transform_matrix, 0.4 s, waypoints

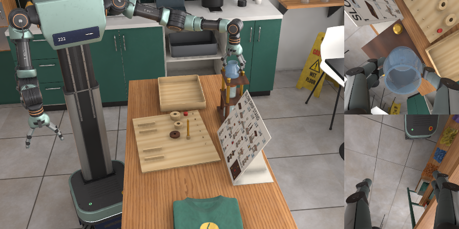R 458 -274 236, 0 0 -100, 0 100 0, 126, tips 0 -75 146, 12 74 147, -12 74 147. L 391 752 325, 0 0 -100, -83 -56 0, 67, tips 0 45 145, 12 -39 146, -12 -38 146. Base. Camera 1920 -254 1230, -77 32 -55, 41 91 -4
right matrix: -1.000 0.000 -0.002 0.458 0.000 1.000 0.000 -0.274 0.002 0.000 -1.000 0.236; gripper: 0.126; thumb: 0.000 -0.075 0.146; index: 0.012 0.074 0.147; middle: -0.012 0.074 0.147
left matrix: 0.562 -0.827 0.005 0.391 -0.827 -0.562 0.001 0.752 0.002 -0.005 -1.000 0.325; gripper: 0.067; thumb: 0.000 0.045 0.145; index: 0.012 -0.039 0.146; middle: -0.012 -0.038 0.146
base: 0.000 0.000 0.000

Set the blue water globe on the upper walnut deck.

right matrix: -1.000 0.000 -0.003 0.458 0.000 1.000 0.000 -0.274 0.003 0.000 -1.000 0.236
left matrix: 0.562 -0.827 0.003 0.391 -0.827 -0.562 0.000 0.752 0.002 -0.002 -1.000 0.326; gripper: 0.074; thumb: 0.000 0.050 0.145; index: 0.012 -0.043 0.146; middle: -0.012 -0.043 0.146
